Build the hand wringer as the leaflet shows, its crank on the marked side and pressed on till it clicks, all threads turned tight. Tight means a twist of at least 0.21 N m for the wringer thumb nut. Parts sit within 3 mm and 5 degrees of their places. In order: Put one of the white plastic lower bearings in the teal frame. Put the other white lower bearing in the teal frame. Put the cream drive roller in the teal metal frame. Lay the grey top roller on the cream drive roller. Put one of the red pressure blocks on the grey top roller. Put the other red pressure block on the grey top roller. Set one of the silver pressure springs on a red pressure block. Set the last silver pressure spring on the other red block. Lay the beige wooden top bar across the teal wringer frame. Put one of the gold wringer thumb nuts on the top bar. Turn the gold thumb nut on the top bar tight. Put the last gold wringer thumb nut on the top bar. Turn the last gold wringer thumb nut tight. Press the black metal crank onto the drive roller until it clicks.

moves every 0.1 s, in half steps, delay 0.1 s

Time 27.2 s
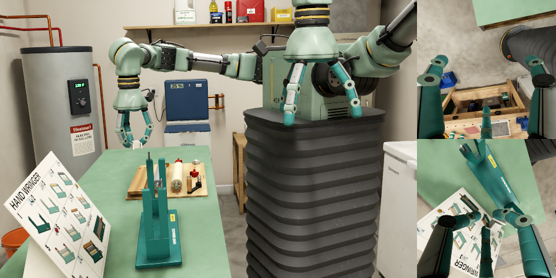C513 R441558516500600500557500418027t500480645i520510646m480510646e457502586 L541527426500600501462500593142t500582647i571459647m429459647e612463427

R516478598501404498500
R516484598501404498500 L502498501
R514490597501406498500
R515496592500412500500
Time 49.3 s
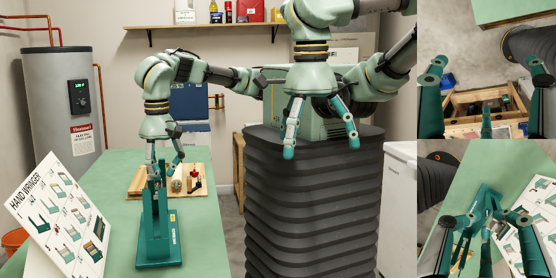C513 R464572480501600500401501488026t500481645i520510646m480510646e471509551 L541542426500600500462500593142t500582647i571459647m429459647e612478427

R505532504
R505534504
R505530504
R502524504
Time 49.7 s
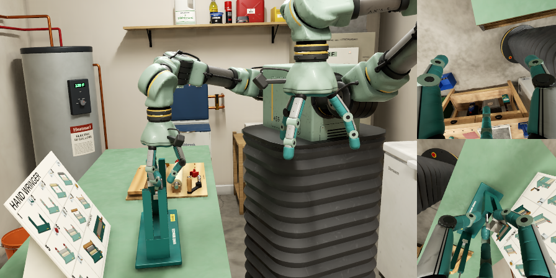C513 R464577480498600501401498489026t500481645i520510646m480510646e470511550 L541542426500600500462500593142t500582647i571459647m429459647e612478427

R500518503
R500516503
hold
R502506504
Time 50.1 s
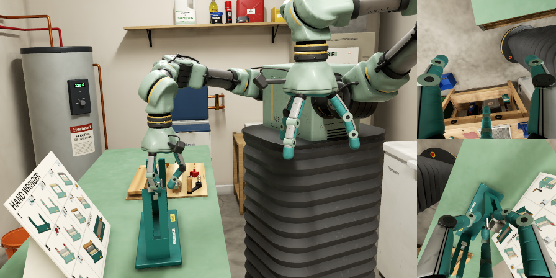C513 R464580480498600501401498489026t500481645i520510646m480510646e470513550 L541542426500600500462500593142t500582647i571459647m429459647e612478427

hold
hold
hold
hold
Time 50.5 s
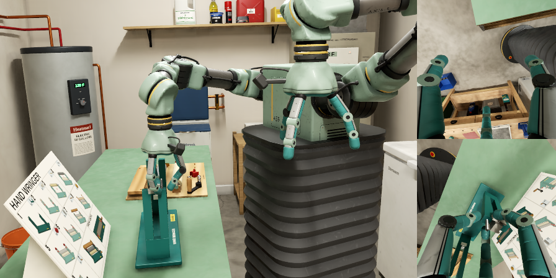C513 R464581480498600501401498489026t500481645i520510646m480510646e470514550 L541542426500600500462500593142t500582647i571459647m429459647e612478427

hold
R502506504
R502514504
R503526503498500512500
R505534504497500523500
R507538503495500537500e501514493
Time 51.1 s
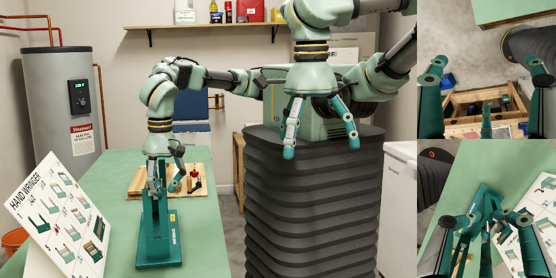C513 R464583480497600501401497489026t500481645i520510646m480510646e470515550 L541542426500600500462500593142t500582647i571459647m429459647e612478427

R509542505495500545500
R510542503494500549500
R509544505492500551500
R509544502492498551500
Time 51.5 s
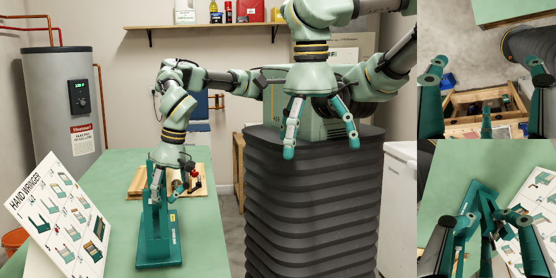C513 R464590480472596499404472489026t500481645i520510646m480510646e470516549 L541542426500600500462500593142t500582647i571459647m429459647e612478427

R507548503492498551500
R507552503492498551500
R507558503493500546500
R506562502494500536500
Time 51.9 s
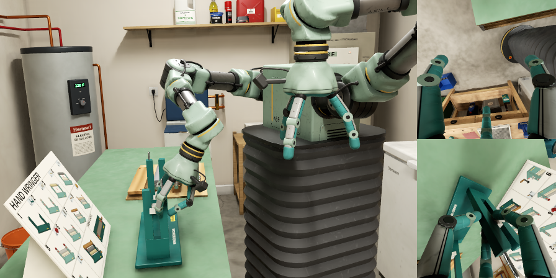C513 R464597480450587495414450490026t500480645i520510646m480510646e473517544 L541542426500600500462500593142t500582647i571459647m429459647e612478427

R503564503497500523500
R500564503
R500560503
R499550504
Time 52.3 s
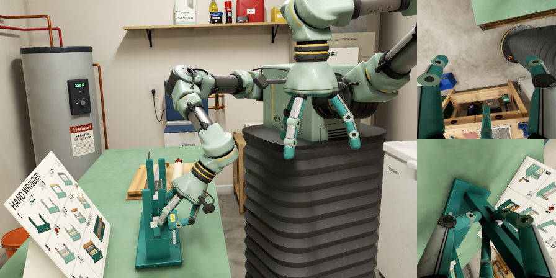C513 R465608480437578493423437491027t500480645i520510646m480510646e477524538 L542542426500600500462500593142t500582647i571459647m429459647e612477427

R500538503499500502500
R500522503
hold
hold
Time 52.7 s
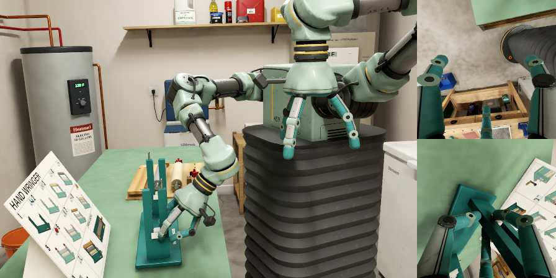C513 R465614480437577493423436491027t500480645i520510646m480510646e478528537 L541542426500600500462500593142t500582647i571459647m429459647e612477427

Ri496498499
hold
hold
hold
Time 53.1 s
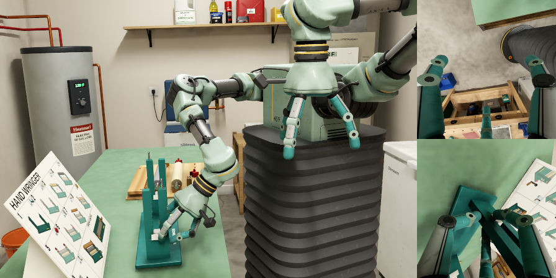C513 R465614480437577493423436491027t500480645i520510646m480510646e478528537 L541542426500600500462500593142t500582647i571459647m429459647e612477427

Rm504498499
Ri498499499m502499499
R499496504i501500500m499500500
R499494504t500498500i502501500m499501500
Rt500496500i503502500m497502500
R500490503t500495500i503502500m497502500
R503476503t500496500i503502500m497502500
R506454502
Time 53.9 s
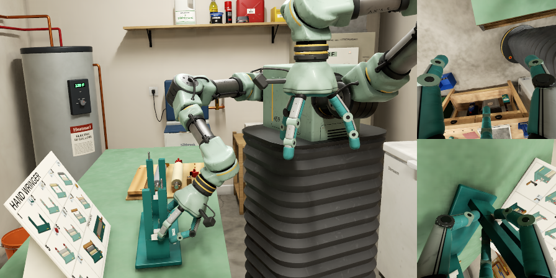C513 R464613480437577493423436491035t500476645i523512646m477512646e477527537 L541542426500600500462500593142t500582647i571459647m429459647e612478427

R506424502500500497500t500497501i501501500m499501500e496450512
R506398502501500493500t500497501i501501500m499502500e491436521
R502382504504500480500i500501500
R500376503505500468500i500501500
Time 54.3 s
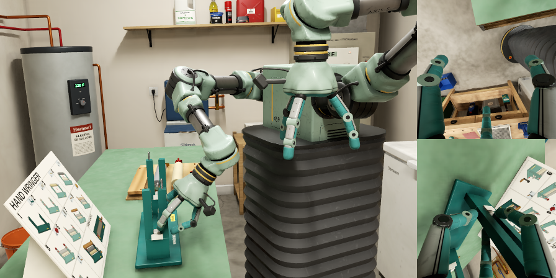C513 R465605480437578493423437491039t500473646i525513646m475513646e477521539 L541542426500600500462500593142t500582647i571459647m429459647e612478427

R497374503506500458500t500499500
R496376502505500453500i500501500
R496380502505500450500
R497390500504500447500
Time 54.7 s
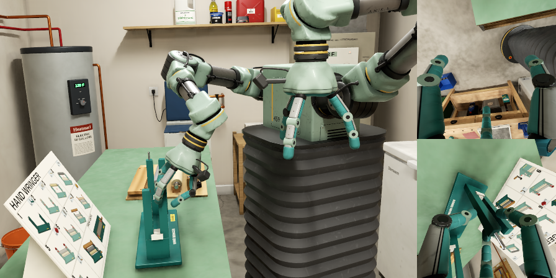C513 R465586480453588496412453490041t500471646i525514646m475514646e473510546 L541542426500600500462500593142t500582647i571459647m429459647e612477427

R499420502505500443500
R497452500504500441500t500495500i504502500m496503500
R497480503504500447500t500487500i512507500m489507500
R497492503503500458500t500485500i514508500m487508500
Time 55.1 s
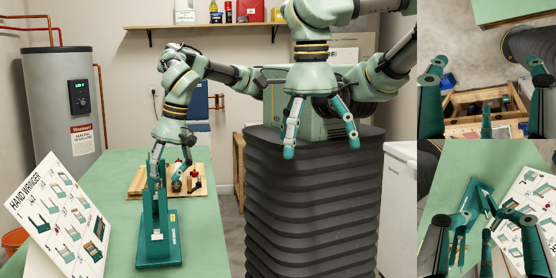C513 R465572480485599499402485489046t500469646i527515646m473516646e471506551 L542542426500600500462500593142t500582647i571459647m429459647e612478427

R497496503501500473500
Ri505503500
hold
hold
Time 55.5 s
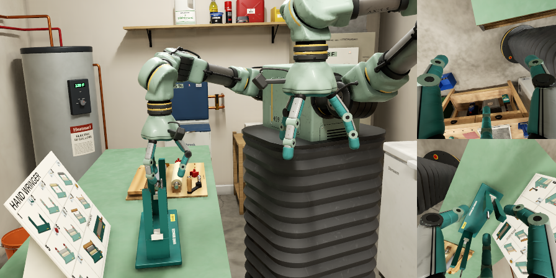C513 R465572480499600500401500489072t500456646i538522646m462522646e471508551 L541542426500600500462500593142t500582647i571459647m429459647e612478427

hold
hold
R502496504
R502488504e501498496 L500488503e494490498
R502470504e501480496 L502470504e494474498
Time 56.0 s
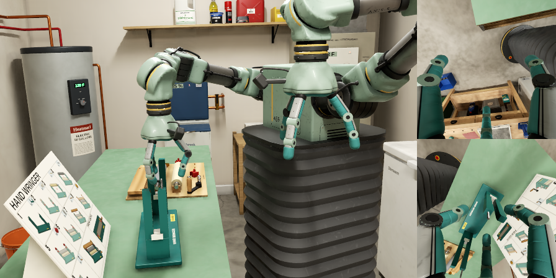C513 R465572480500600500401500489073t500456646i539522647m462522646e471508551 L541542426500600500462500593142t500582647i571459647m429459647e612477427

R502450504e501462496 L502450504e496454499
R502436504e502446494 L502434504e494442501
R502430504e505440494 L502430504e494438501
R502436504e503444493 L502436504e493440499
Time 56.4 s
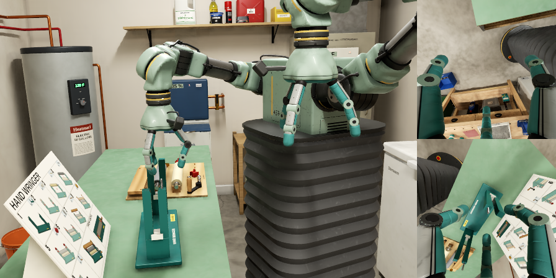C513 R465563480500600500401500489073t500456646i539522647m462522646e471501551 L541533426500600500462500593142t500582647i571459647m429459647e612470428

R502450504e502452494 L503450503e494448495
R503470503e501470493 L502468501e493464492
hold
hold
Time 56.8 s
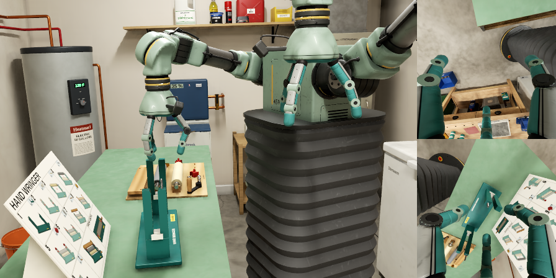C513 R465557480500600500401500489073t500456646i539522647m462522646e471495551 L541527426500600500462500593142t500582647i571459647m429459647e612464428

hold
hold
R501494506
hold
R501494508
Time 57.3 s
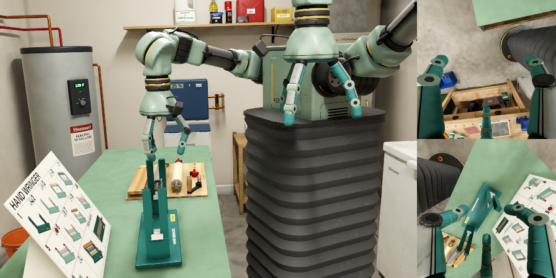C513 R465558480500600500401500489073t500456646i539522647m462522646e471494551 L541527426500600500462500593142t500582647i571459647m429459647e612463427

R500494526 L502496504
R500492551
R497494590
R494498624
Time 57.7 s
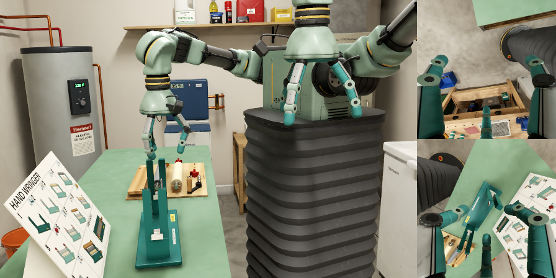C513 R465557484500600500401500489073t500456646i539522647m462522646e468493557 L541527426500600500462500593142t500582647i571459647m429459647e612463427

R493504649500502500500
R491510663
R492514669
R494516670500502500500
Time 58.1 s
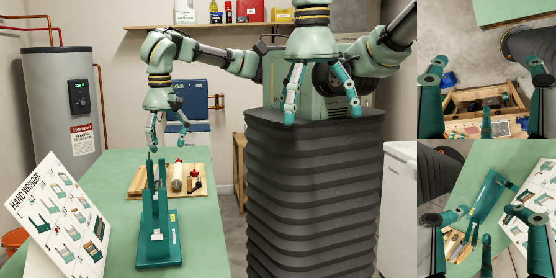C513 R463558502499600500401499490073t500456646i539522647m462522646e461492573 L541527426500600500462500593142t500582647i571459647m429459647e612463427

R491516670e482512658
R488516670e493518661
R475516668501502498500
R462518665
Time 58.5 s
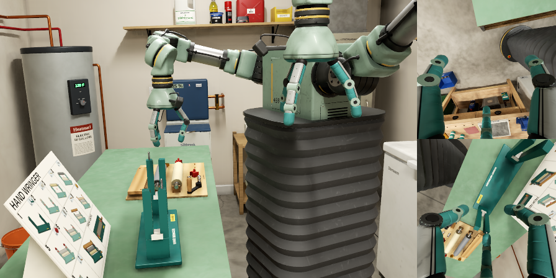C513 R461561532499600499400499491073t500456646i539522647m462522646e458494605 L541527426500600500462500593142t500582647i571459647m429459647e612463427

R451524661
R445532656
R446544655502502501500
R450556650
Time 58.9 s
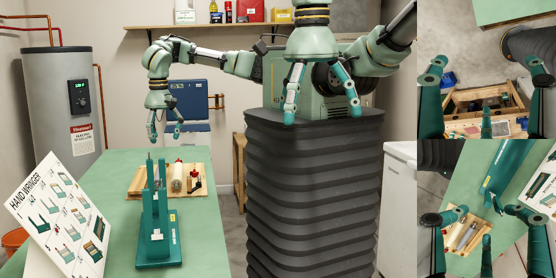C513 R455564553500600499400500491073t500456646i539522647m462522646e461496623 L541527426500600500462500593142t500582647i571459647m429459647e612463427

R459564652
R467568651500502500500
R476568653
R485568655
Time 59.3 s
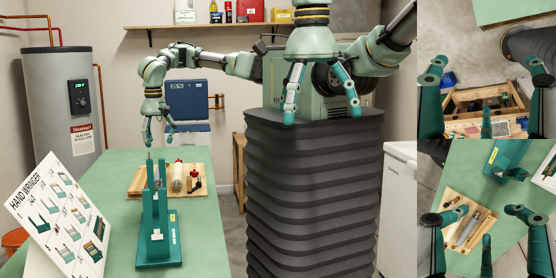C513 R446575579500600499400500492073t500456646i539522647m462522646e471505648 L541527426500600500462500593142t500582647i571459647m429459647e612463427

R494568657502502501500
R502568656
R512570654
R520570653
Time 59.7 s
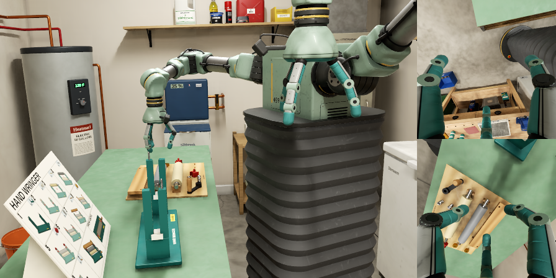C513 R445586603499600499400499493073t500456646i539522647m462522646e483512664 L541527426500600500462500593142t500582647i571459647m429459647e612463427

R530572650500502500500
R536572645
R545574629
R545572609
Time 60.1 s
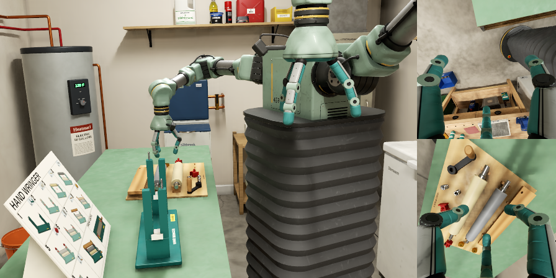C513 R449598626500600499400500494073t500456646i539522647m462522646e498518676 L541527426500600500462500593142t500582647i571459647m429459647e612463427

R539564578502502501500
R529552550
R517534527
R511520514
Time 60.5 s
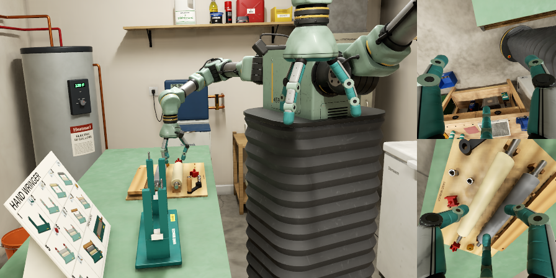C513 R454608639499600499400499494073t500456646i539522647m462522646e505520679 L541527426500600500462500593142t500582647i571459647m429459647e612463427

hold
hold
hold
hold
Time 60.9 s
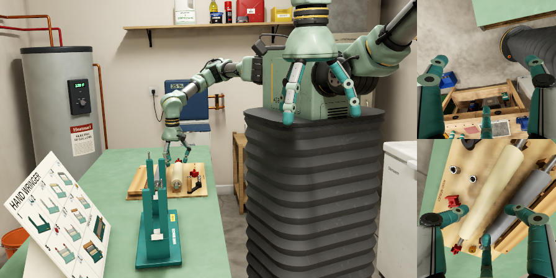C513 R455610640499600500400499495073t500456646i539522647m462522646e505520680 L541527426500600500462500593142t500582647i571459647m429459647e612463427

hold
R501498498
R501498496
R501496496
R501496496
hold
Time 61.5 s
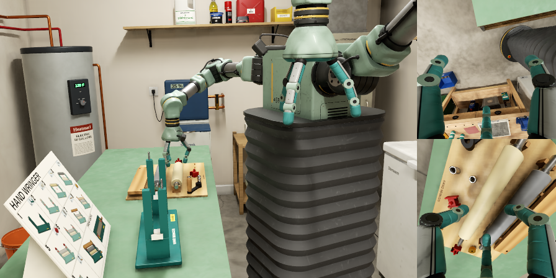C513 R455610640499600500400499495073t500456646i539522647m462522646e505520679 L541527426500600500462500593142t500582647i571459647m429459647e612463427

hold
hold
R503520500
R504542498
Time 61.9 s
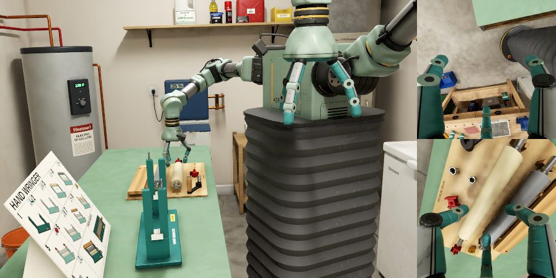C513 R455610639499600500400499495073t500456646i539522647m462522646e505520679 L541527426500600500462500593142t500582647i571459647m429459647e612463427

R504560498500500497500
R504566498
R503560500
R503550500t500504500i496498500m503498500
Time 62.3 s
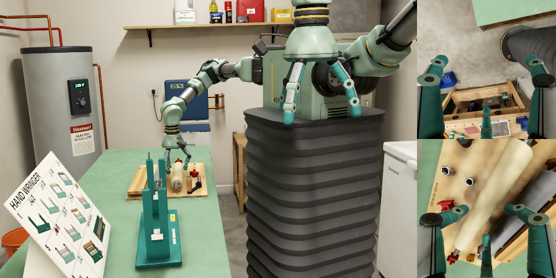C513 R455620639501600500400501495073t500456646i539522647m462522646e500521676 L541527426500600500462500593142t500582647i571459647m429459647e612463427

R504536501t500512500i490494500m510494500
R504524501i490494500
R503512500t500504500i490494500m510494500
Rt500497500i490494500m510494500
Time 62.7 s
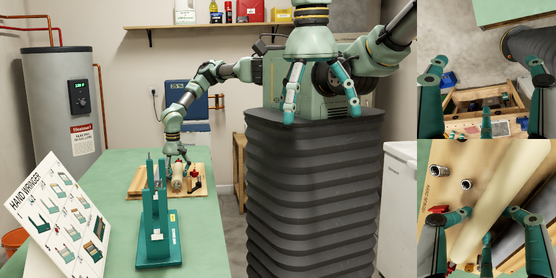C513 R456625639501600500400501495055t500462647i530518647m470518646e497522675 L541527426500600500462500593142t500582647i571459647m429459647e612463427

Rt500508498i492494497m507495498
Rt500518495i484490492m515490493
Rt500525492i479486488m521487488
Ri481487490m519487490
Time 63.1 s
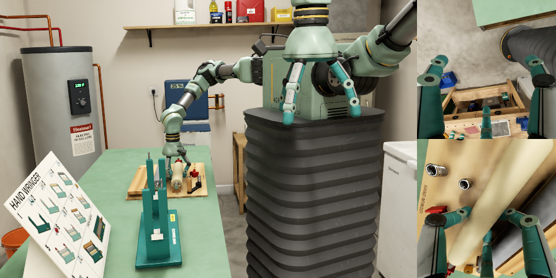C513 R455626639501600500400501495045t500463647i521516644m478516645e497522675 L541527426500600500462500593142t500582647i571459647m429459647e612463427

Rt500525492i484486491m516486491
Rm512487493
hold
hold
R503490500
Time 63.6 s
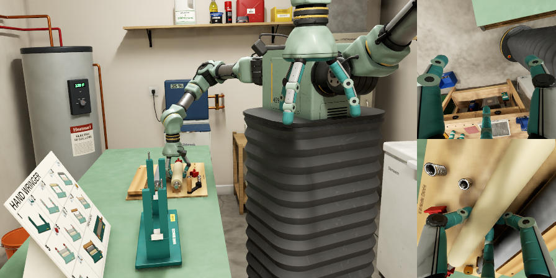C513 R455626639500600500400500495036t500464647i514515642m486515642e497522675 L541527426500600500462500593142t500582647i571459647m429459647e612463427

R504488498
hold
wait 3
R503484500
R503474500
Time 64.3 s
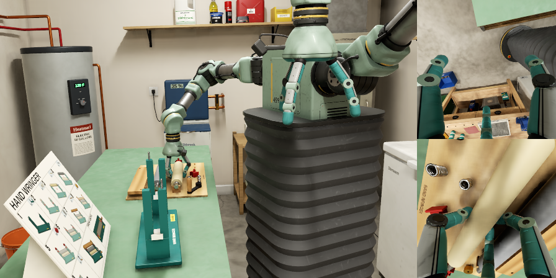C513 R455626639500600500400500495036t500464647i514516642m486515642e497522675 L541527426500600500462500593142t500582647i571459647m429459647e612463427

R501460498
R501444498
R503414497
R501380496
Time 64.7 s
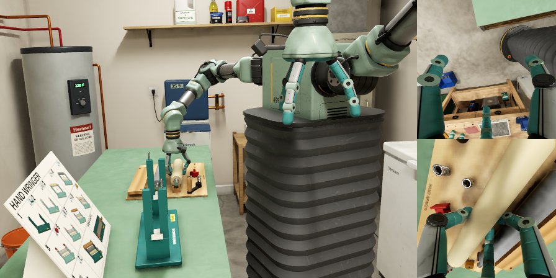C513 R455622639500600500400500495035t500464647i514515642m486515642e499521676 L541527426500600500462500593142t500582647i571459647m429459647e612463427

R494360485
R486356473
R477362453
R469370434
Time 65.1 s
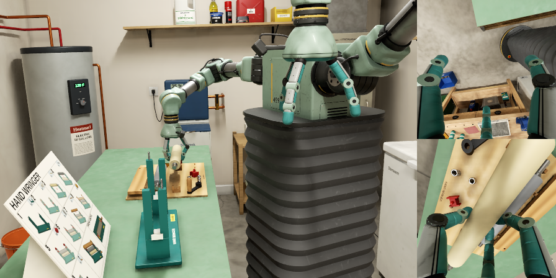C513 R454601637500600499400500495035t500464647i514515642m486515642e505519680 L541527427500600500462500593142t500582647i571459647m429459647e612463427

R467378417501498498500
R469384408
R474386405
R481388402500498500500
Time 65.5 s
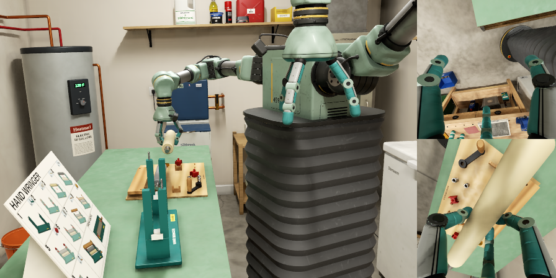C513 R449585627500600500400500494035t500464647i514516642m486515642e499516676 L541527426500600500462500593142t500582647i571459647m429459647e612463427

R485392398e427456444
R489400390e422448431
R492412380500498500500e418446420
R495428373e418448413
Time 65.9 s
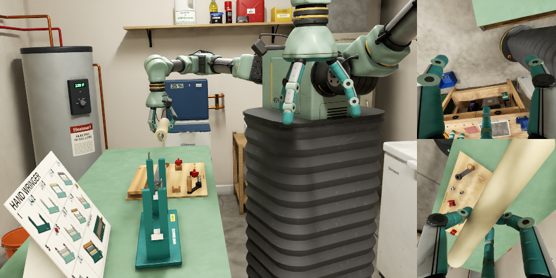C513 R445568609500600500400500493035t500464647i514516642m486515642e485508665 L541527426500600500462500593142t500582647i571459647m429459647e612463427

R502446365500498500500
R510460361500498500500
R517474359
R525484358500498500500
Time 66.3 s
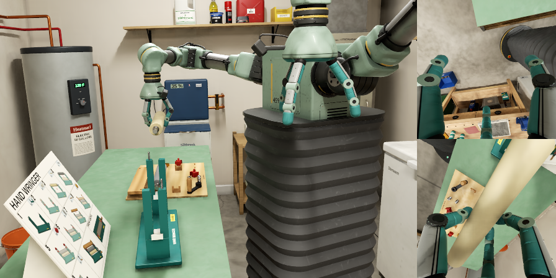C513 R445560588500600500400500492035t500464647i514516642m486515642e473502650 L541527426500600500462500593142t500582647i571459647m429459647e612463427

R532490359
R535492358498496499500
R534492360
R529494359
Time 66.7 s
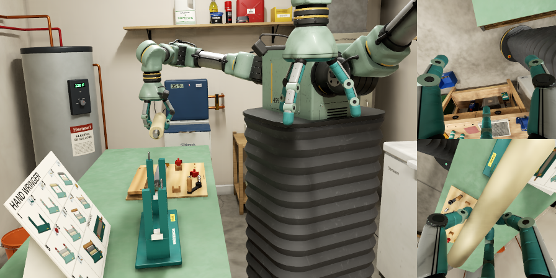C513 R449559566500600501400500491035t500464647i514515642m486515642e463500632 L541527426500600500462500593142t500582647i571459647m429459647e612463427

R521492357
R513494356500498500500
R508492357499496502500
R504494359
